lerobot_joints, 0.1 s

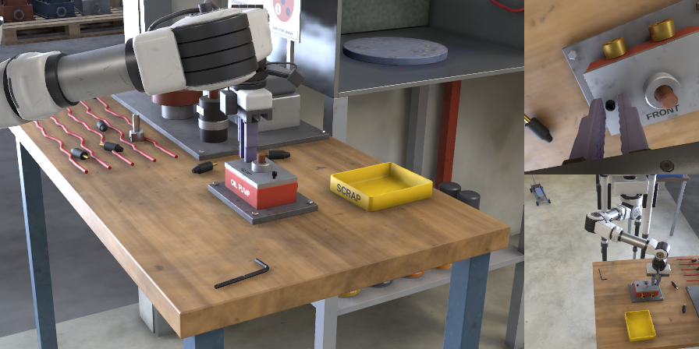R joints 46 104 -92 109 -78 83 69, 708 73 73, 1 0 -100, -12 -99 0, 14. Torso joints 584. Base. Camera 111 -1075 528, 45 82 -36, 88 -48 1
{"j1.pos": 46.2, "j2.pos": 104.3, "j3.pos": -92.4, "j4.pos": 109.1, "j5.pos": -77.5, "j6.pos": 82.9, "j7.pos": 68.9, "grip.pos": 13, "t1.pos": 583.8, "forward.pos": 0.0, "left.pos": 0.0, "turn_left.pos": 0.0}

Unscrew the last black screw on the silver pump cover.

{"j1.pos": 45.9, "j2.pos": 107.0, "j3.pos": -94.3, "j4.pos": 109.0, "j5.pos": -75.6, "j6.pos": 80.5, "j7.pos": 99.8, "grip.pos": 13, "t1.pos": 583.8, "forward.pos": 0.0, "left.pos": 0.0, "turn_left.pos": 0.0}
